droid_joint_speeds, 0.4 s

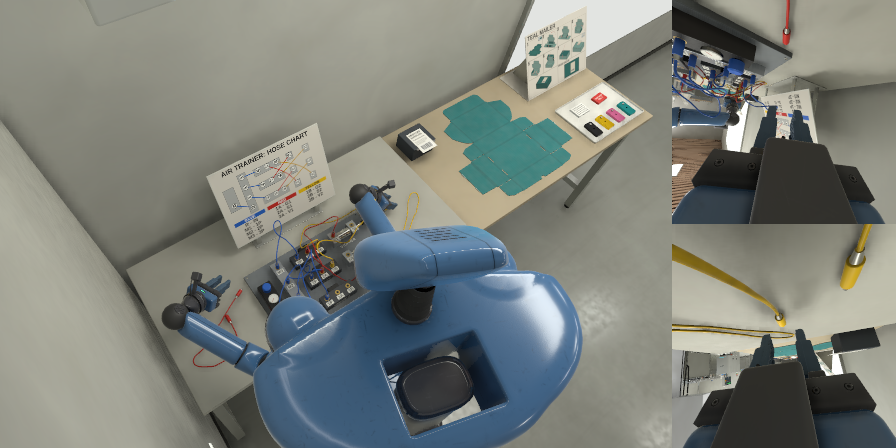R joints -6 36 51 -44 -83 -93, 670 -306 46, 16 -68 -72, 97 22 0, 33. L joints 48 9 104 61 -106 107, 476 372 145, 56 -63 -54, 74 67 -1, 22. Torso joints 667. Base. Camera -262 286 1586, 49 -20 -85, -32 -95 4

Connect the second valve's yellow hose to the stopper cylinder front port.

[-0.05, -0.03, -0.12, -0.22, 0.12, 0.13, 0.78, 0.00, 0.00, 0.00, 0.00, 0.00, 0.00, 0.76, 0.000, 0.000, 0.000, 0.000]
